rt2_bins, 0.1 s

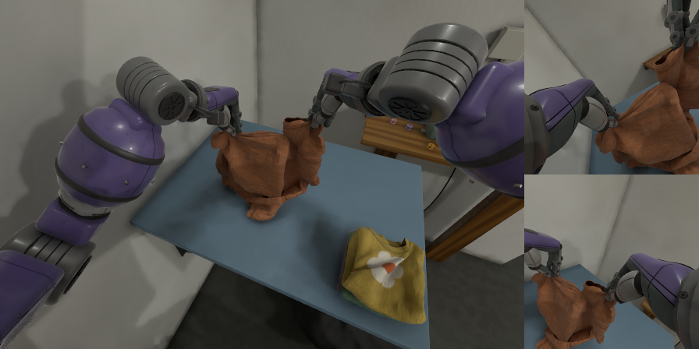R 532 -37 288, 21 30 -93, 97 9 25, 0, tips 14 42 125, 21 50 126, 4 49 126, -12 47 122. L 560 130 229, 23 -14 -96, -94 21 -26, 0, tips 13 -40 124, 22 -51 126, 4 -50 126, -13 -47 122. Base. Head 8 48. Camera 152 11 545, 66 9 -74, 14 -99 0

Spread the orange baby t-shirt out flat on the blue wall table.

0 124 128 135 128 126 127 254 128 128 128 128 128 128 128 128 128 128 128 128 126 128 134 129 127 128 255 128 128 128 128 128 128 128 128 128 128 128 128 128 128 128 128 128
